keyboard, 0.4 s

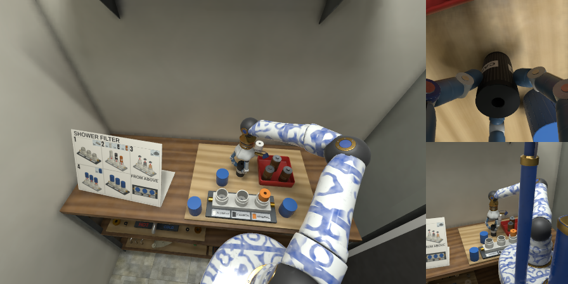R 139 738 530, -1 100 0, -78 -1 -63, 37, tips 0 -25 147, 23 14 147, -24 14 146. Base. Head 5 47. Camera 820, 0 73 68, 100 0 0

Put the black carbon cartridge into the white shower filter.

> a1 r38 s9 x19 thumb 0 20 -11 index -25 -14 -16 middle 26 -15 -15
